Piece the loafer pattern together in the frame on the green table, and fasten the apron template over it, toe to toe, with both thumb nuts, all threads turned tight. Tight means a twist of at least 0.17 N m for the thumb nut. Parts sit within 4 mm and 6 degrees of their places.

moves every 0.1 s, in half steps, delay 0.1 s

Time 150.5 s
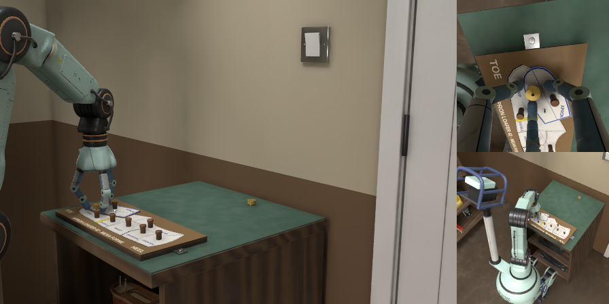C511 R425599575500600500600500508038t500474646i524514646m477514647e398497502

R499484499m501499500
R499476499
R500474500
R500480500
hold
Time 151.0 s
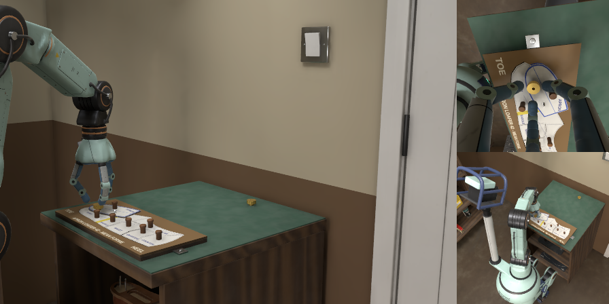C511 R425594575500600500600500508036t500474646i522513646m477513647e397497500

hold
hold
R503482500500496500500t500502499i498499499m503498499
R511466502501488499500t500508497i490494496m511494496
R542464511501474499500t500503499i496498499m504498499
R573470518501462499500t500508498i490494496m510494496
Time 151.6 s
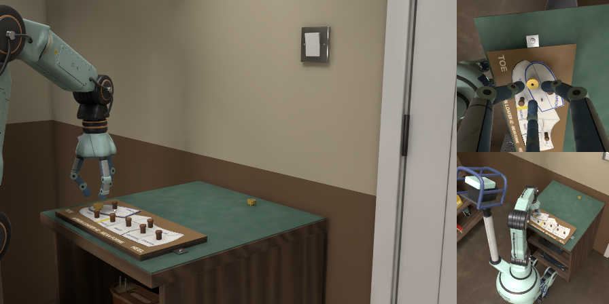C511 R426590575501600500599499512029t500477645i519511645m481511645e396496499

R593484523500456497500t500497502i504503502m495503502
R597498524501452496500t500496502
R599504526501452496500
R602504526500452494500
R600506524500454494500
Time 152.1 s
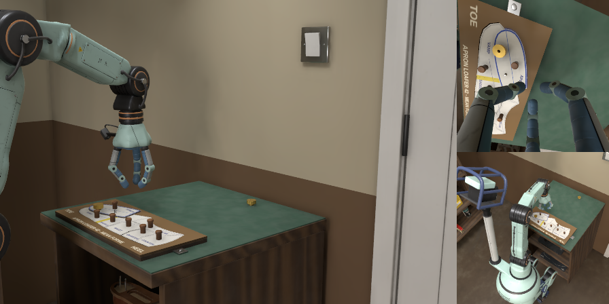C511 R453586582502600502583497555031t500477646i520512646m480512646e404500513

R600506524501454496500
R600506524501452493500
R602506526501452493500
R600504527500454494500
R602504526500454494500
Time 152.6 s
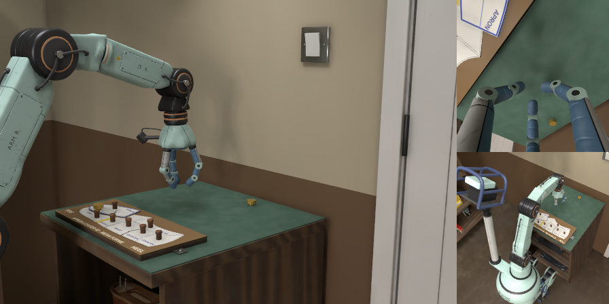C511 R478588588504600504555495583032t500476646i520512646m479512646e415507524

R602506526500452494500
R602506526500452494500
R599508526500454492500
R596512526500454492500
R584518523500458494500
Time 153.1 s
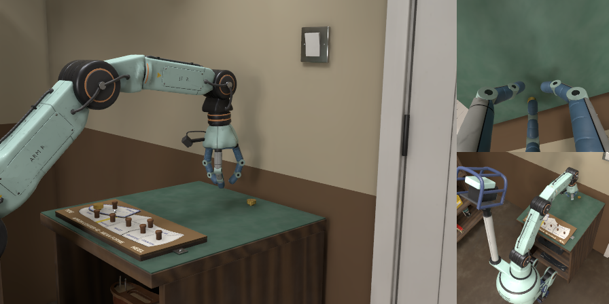C511 R505589594506600505514494599032t500476646i520512646m479512646e434524535

R566526520500468494500
R539530514500478494500
R516526509500488497500
R504514504
R501506501
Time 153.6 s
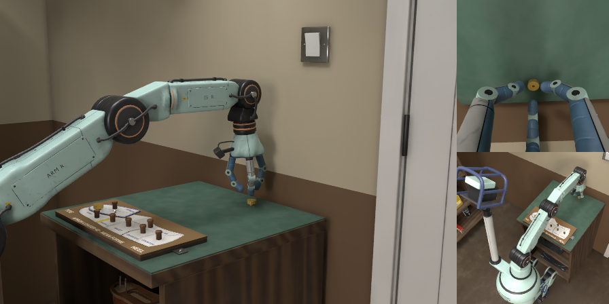C511 R520596599508599506486495599032t500476646i520512646m479512646e446542542

hold
hold
R505514507
R509528511
R506534508
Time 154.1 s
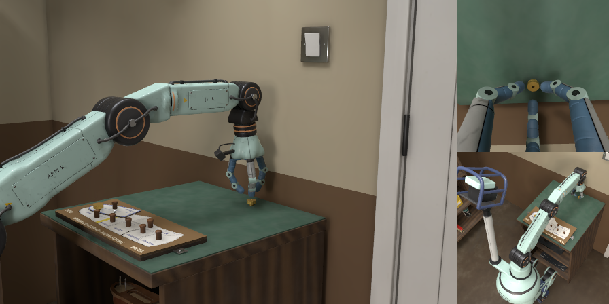C511 R521597599509599507486495599032t500476646i520512646m479512646e446543542

R500528503
R500516500
hold
R500500500
hold
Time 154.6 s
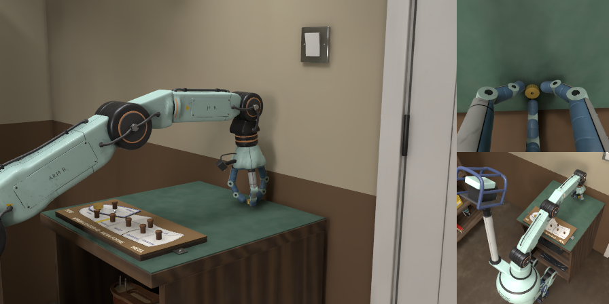C511 R521603600509599507486495599032t500476646i520512646m479512646e447544543

Rt500505500i497498500m504498500
hold
Rt500505500
Rt500505500i497498500m504498500
Rt500505500i497498501m504498500
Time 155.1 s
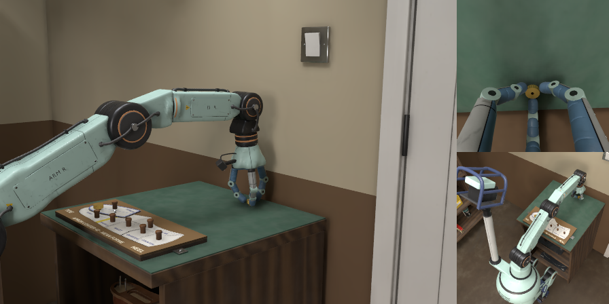C511 R521603600509599507486495599024t500481647i518511646m482510646e447544543

Rt500499500m499500500
Rt500502499i499499499m502498499
Rt500506497i495497497m506496497
Rt500508497i493496496m509494496
Rm508495496
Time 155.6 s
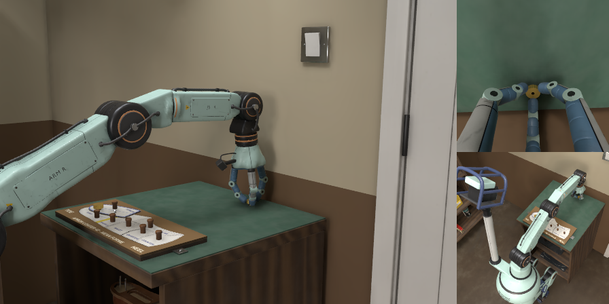C511 R521603600509599507486495599021t500483647i516509646m483510647e447544543

R499498499
R490486496
R476468491
R453450484
R434444474
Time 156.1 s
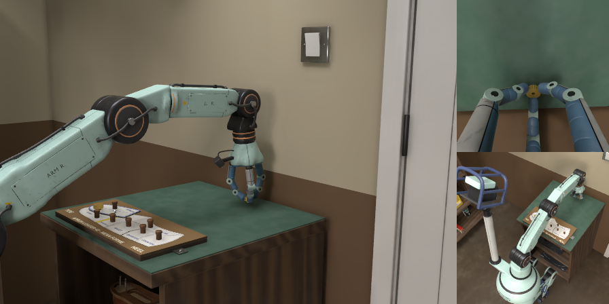C511 R519599599509599507486495599019t500484647i515509646m484510646e444539542

R414456467
R405478464t500503499i496498499m504498499
R401490463t500500502i502501503m498501503
R397496462i502501504m498501504
R398498460t500500502i501500503m499500503
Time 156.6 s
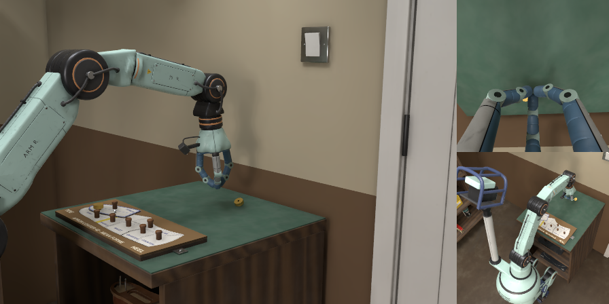C511 R496590591509599507486494599004t500491644i509506644m492505644e425514529

R399498462t500503501i497498501m502499501
R434498474t500504500i496497500m504498500
Rt500505500i495497500m504498500
Rt500504500i495497500m504497500
Rt500501499i498498498m502499499
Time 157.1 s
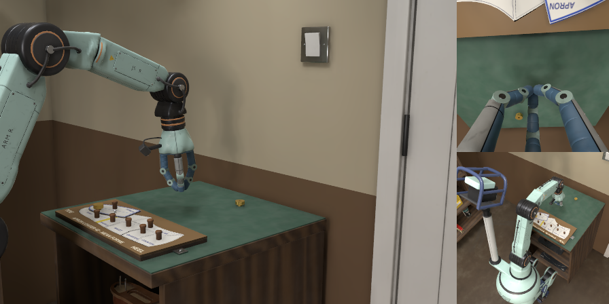C511 R476590583509599507486494599001t500493647i508505647m492505647e411504519

Rt500505497i493496496m506496496
R501498501500500500500m506496496
R512494508t500499499i499500498m500500498
R522488517t500489500i508505499m492505500
R531484526t500486500i514508500m487507500
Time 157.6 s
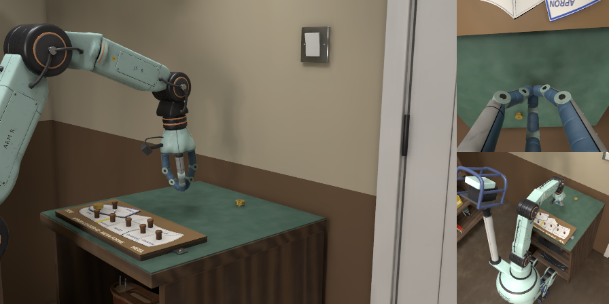C511 R477589584509599507486495599000t500493647i507504647m493504646e412505520

R535482527t500486501m488507501
R529486521t500492500
R519490515
R509494508
hold
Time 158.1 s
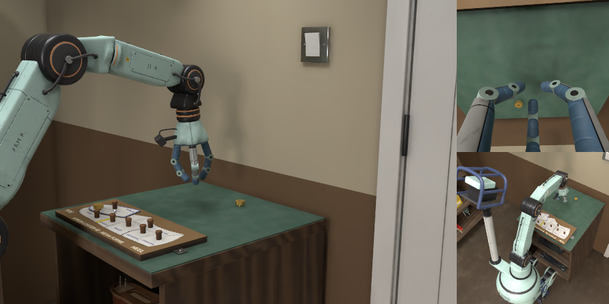C511 R485585590509599506486495599031t500476647i520512647m480512647e418509525

hold
R503500500
R516502504
R533504509497500503500
R557508517496498504500
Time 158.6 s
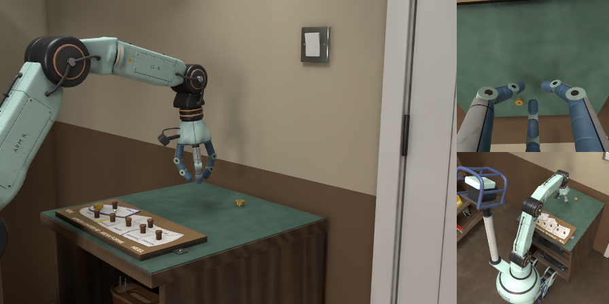C511 R487585591509599506486495599032t500476647i521512647m480512647e419510526

R576512524495498506500
R587516526495498506500
R587522526495498506500
R573528521496498507500
R555534518497498506500
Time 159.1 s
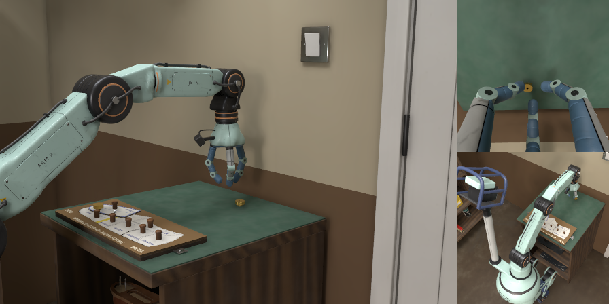C511 R508589597502600501484499599032t500476647i521512647m480512647e438530539

R532532510
R510526504
R500514500499500499500
R500506500
hold
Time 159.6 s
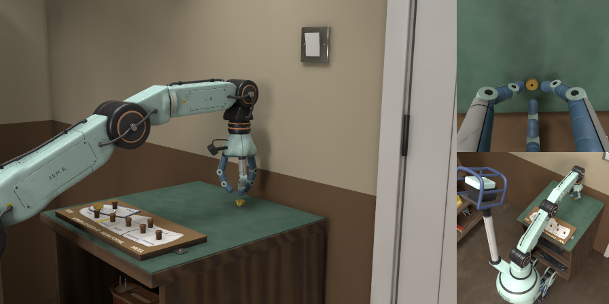C511 R513596598500600500484500599032t500476647i521512647m480512647e446544544

hold
R501514501
R503530500
R501534499
R500528500
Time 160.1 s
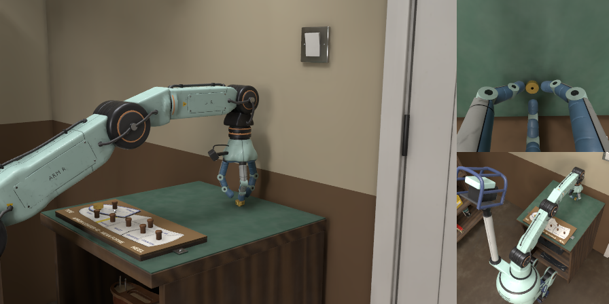C511 R514600598500600500484500599032t500476647i521512647m480512647e446544544

R500516500
R500504500
hold
hold
Rt500505500i495497500m505497500
hold
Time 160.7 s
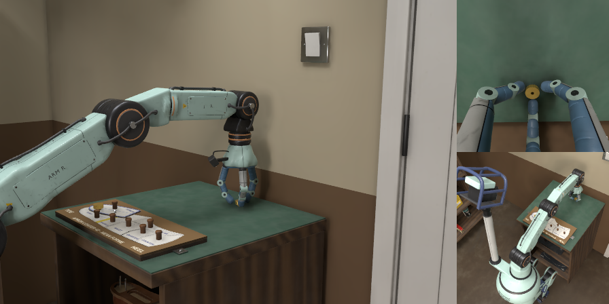C511 R514603598500600500484500599032t500476647i521512647m480512647e446543544

Rt500505500i495497500m505497500
Rt500505500i495497500m505497500
Rt500501500i495497500m501499500
Rt500502499i497498498m504498498
Rt500505497i493496495m508495495
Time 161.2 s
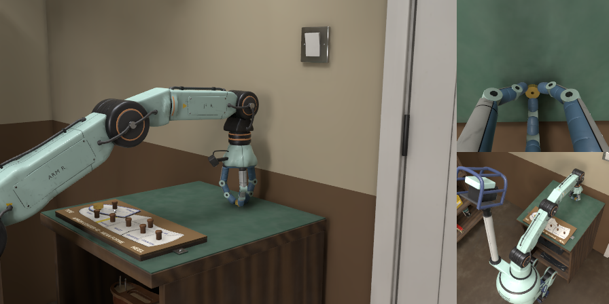C511 R514603598500600500484500599021t500481647i515509648m484510648e446543544

Rt500507497i492495495m510494495
R499498499m509495496
R491486498m508495496
R480470492500496500500
R460452485500472500500
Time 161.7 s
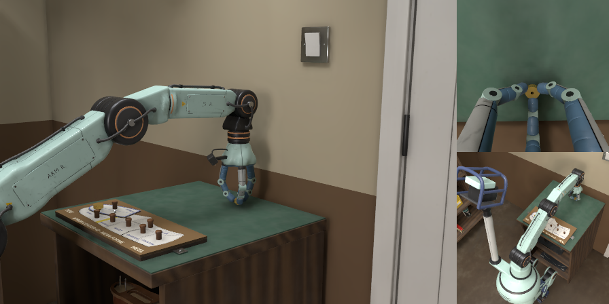C511 R512601598500600500483500599019t500482647i515508646m485509647e445542543

R442442477500444500500
R425454472500430500500
R412472465499424501500t500508496i490495495m510494495
R406486463499422501500t500509496m511493495
R404494463499422501500i489494494m511493494
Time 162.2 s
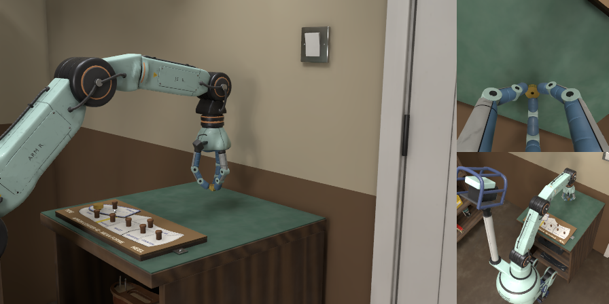C511 R493590591501600500432500574019t500482646i515508646m485509647e430520534

R405498464499424501500
R406496463499424501500
R405496461499422501500i489494495
R405496464499422501500
R408496464499424501500
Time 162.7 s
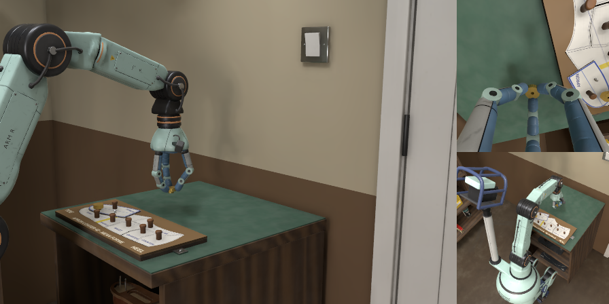C511 R467589581501600500400501509019t500482646i514508646m485509647e411504520

R405498461499424501500
R406498463500424503500
R409500466500426503500
R427512473499436501500
R447524481499448501500
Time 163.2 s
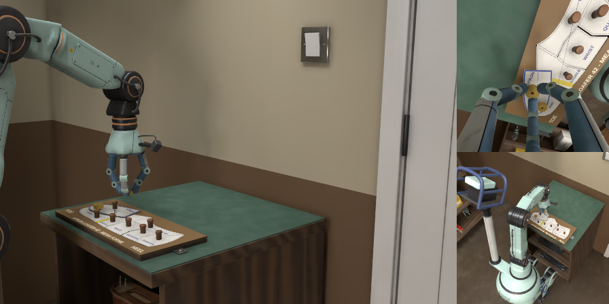C511 R440590570501600500422501438019t500482646i514508647m485509647e396496501

R471530490499468501500
R491528495
R500518500t500508497i491495496m509494495
R501506501501500501500t500506497i493496496m508494496
R500500500
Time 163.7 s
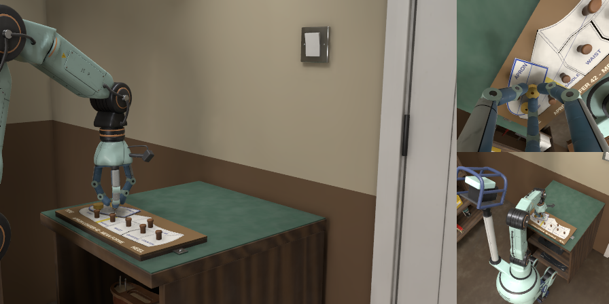C511 R437595569500600500431500427019t500482646i515509647m485509647e396496501

hold
Rm508495496
R499500499
R498502496
R498504496
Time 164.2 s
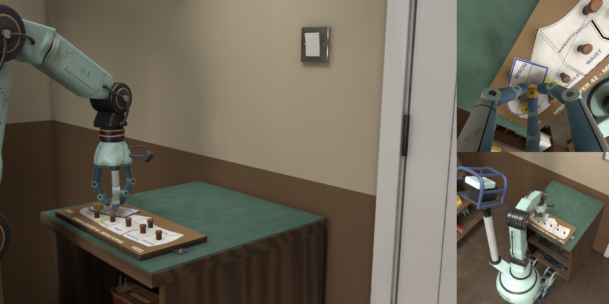C511 R436595569500600500431500427019t500482646i515508646m485509647e396496500

R499504499
R500504500
R500506500
R500508500
R500508500
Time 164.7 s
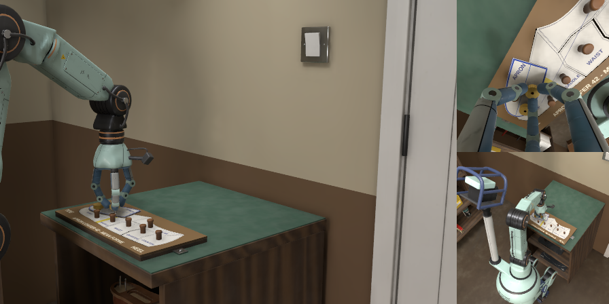C511 R436597568500600500431500427019t500482646i515508646m485509647e396496500

hold
Rt500508497i492495497m509495496
Rt500509497i491495496m510494495
Rt500510496i489494495m511493494
R500500500500508500500i490495495m510494495
R499502501500550500500i489494495m510493495
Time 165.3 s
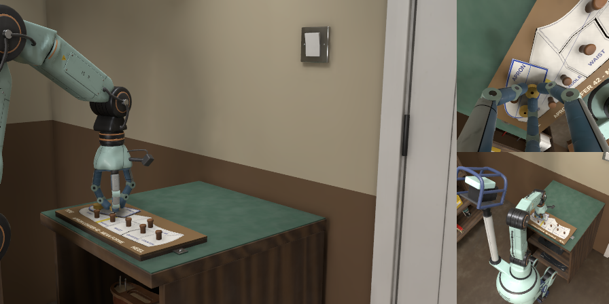C511 R436597568500600500431500428019t500482646i515508646m485508646e396496501

R499502501500594500500t500508497i491495496m509494496
R499500501500614500500t500507497i492496496m507494496
R499500501499618501500t500508497i490496496m508493496
R499502501499618501500t500510496i489495495m509493495
R499502501500618500500m510493495
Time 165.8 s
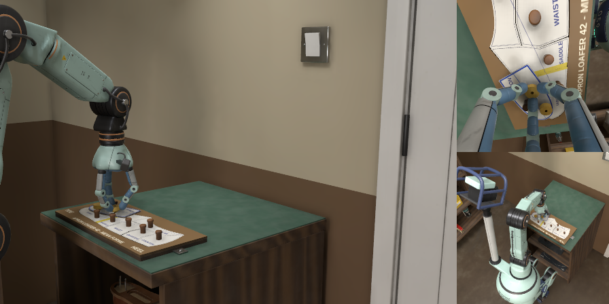C511 R436597569500600500401500511019t500481647i515507647m486508647e396496501

R500502503500620500500m507490495
R500502503499620501500i488497495m504489496
R500502503499618501500m507491495
R501502501500618500500
R501502501500618500500
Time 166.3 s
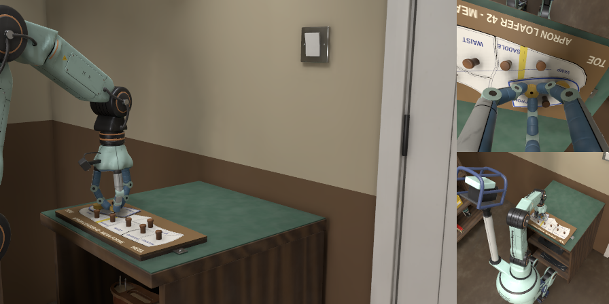C511 R436598569500600500467500594019t500481647i514507647m485508646e396497501

R501500501500618500500
R501500501500620500500
R501502501500620500500
R503502500500618500500
R503502500500618500500
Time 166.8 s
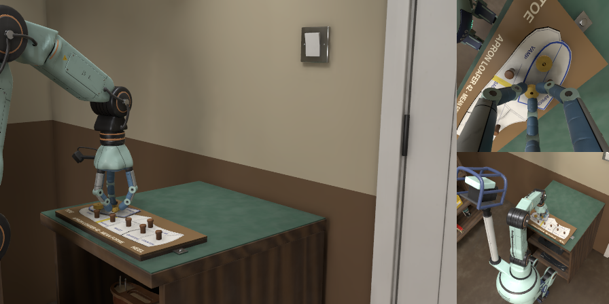C511 R437597569500600500570500571019t500481647i515504646m485509647e396497502

R501504499500620500500i489502496m509490494
R501502499500620500500
R501502499500620500500i491497496m510492495
R500502497500620500500
R500502497500620500500
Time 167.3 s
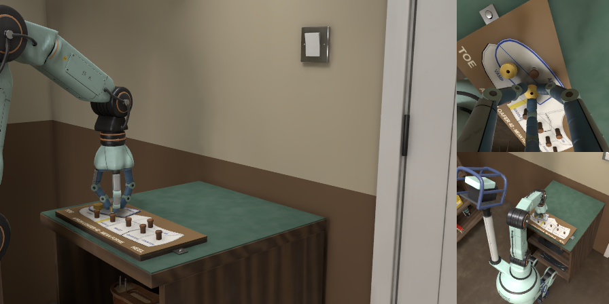C511 R437598569500600500594500467019t500482647i514508646m484507647e396497501

R499502499500618500500
R499502499500618500500
R499502499500620500500
R499502499500618500500
R497502500500610500500
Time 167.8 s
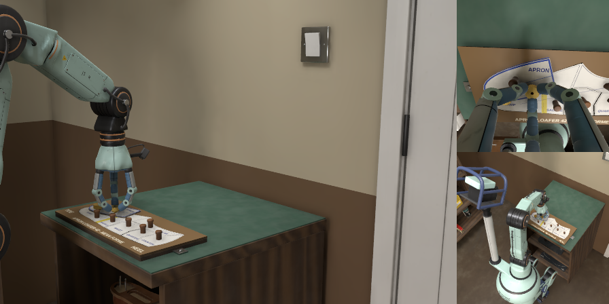C511 R437598568500600500500500400019t500482647i514508646m484508647e396496501

R497502500500568500500
R497502500500524500500t500510495i490495495m511492494
hold
hold
R500498500t500507497i492496497m508494496
R500496500500490500500t500503499i497499499m503498499
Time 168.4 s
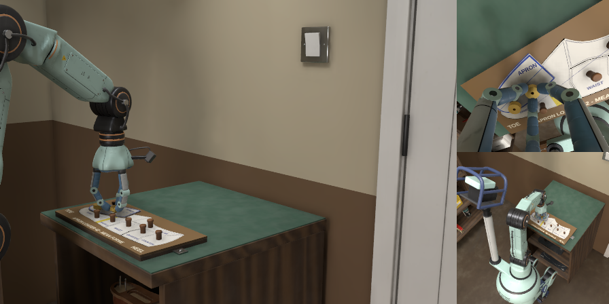C511 R437598568500600500469500405019t500482646i515508646m485508646e396496501

R499492501500450500500t500499500i501501500m499500500
R500490503500404500500t500497500i503502500m497501500
R500492503500384500500t500496500i503501500m497502500
R500498500500384500500t500497500i504502500m497502500
R500500500500380500500m498502500
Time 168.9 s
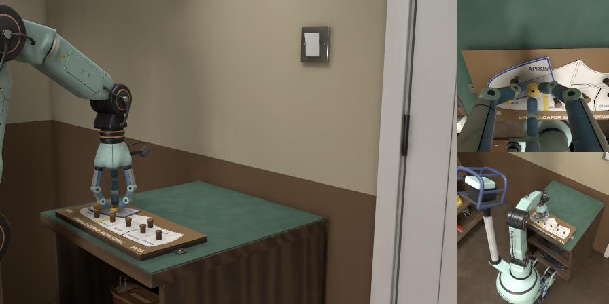C511 R437596569500600500528500404025t500479647i517510647m482509647e396496501

R500500500500380500500t500499500
R500500500500380500500
R500500500500382500500
R500500500500382500500
R500502500500380500500
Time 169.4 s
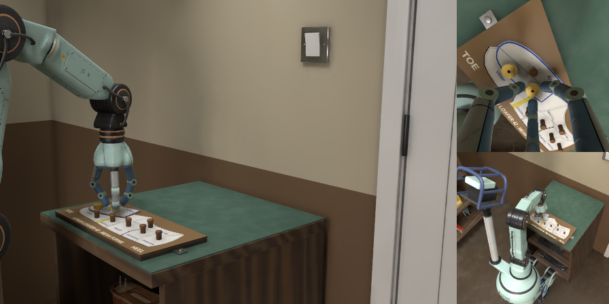C511 R437596569500600500599500483030t500477647i520511647m480511647e396496501

R500502500500380500500
R500500500499382499500
R500500500499384499500
R500500500499380501500
R500500500499380501500i502500500
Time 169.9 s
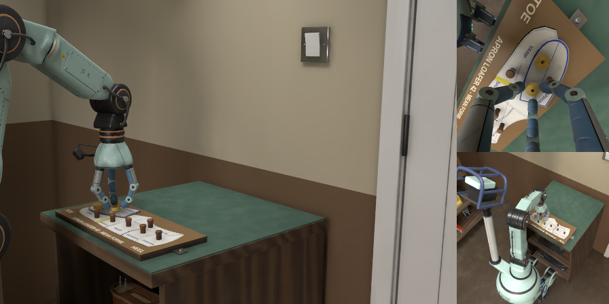C511 R437596569501600500558500582029t500477647i519511646m480511647e396496501

R500500500500380500500i501500500
R499500499500384500500
R500500500500382500500
R500500500500382500500
R500500500500380500500
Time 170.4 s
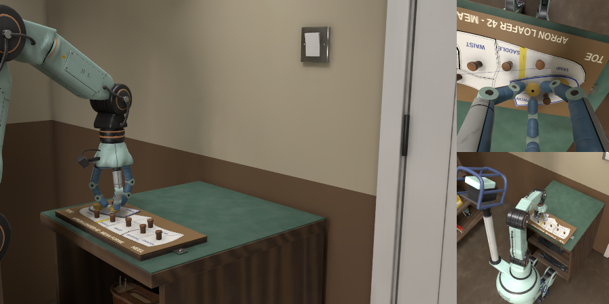C511 R437596569500600500452500588030t500477647i520511647m480511647e396496501

R500500500500382500500
R500500500500382500500
R500500500500380500500
R500502500500380500500
R500506500500380500500
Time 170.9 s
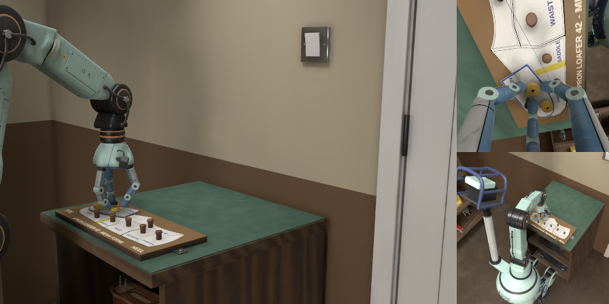C511 R437596569500600500400500494030t500477647i520511647m481511647e396496501

R500510500500390500500
R500508500500432500500
R500502500500476500500
hold
hold
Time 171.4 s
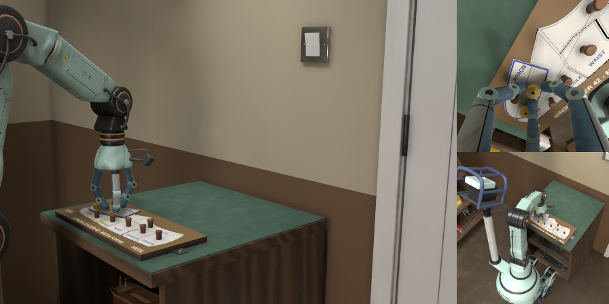C511 R437598569500600499432499427030t500477647i520511647m480511647e396497502

Rt500505500i496498500m505498500
hold
Rt500505500i495498500m505497500
Rt500505500i495498500m505497500
Rt500501499i499499499m502499499
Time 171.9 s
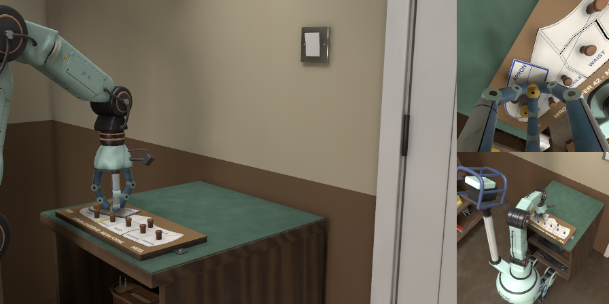C511 R437597569500600499432500427021t500482647i516510647m484509648e396497501

Rt500504498i495497497m506496497
Rt500507496i491494495m510494494
Rt500509496i489493494m512493493
R500500500501508499500
R500500500501550499500i490494495m511494494
R500500500500594500500
R500500500500614500500
R500500500500620500500
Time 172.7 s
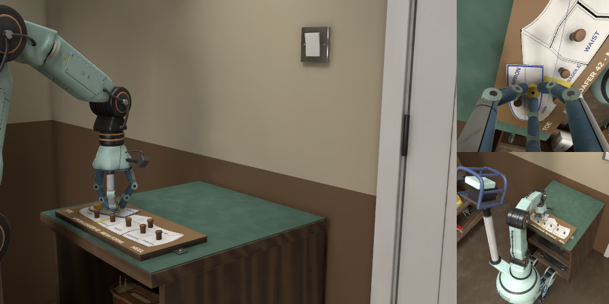C511 R437598569500600500410500456019t500483646i516508646m486509646e396497501

R500500500500620500500
R500500500500620500500i489496495m509492495
R500500500500618500500
R500502500500618500500t500509496i487498495m504489496
R500502500500620500500
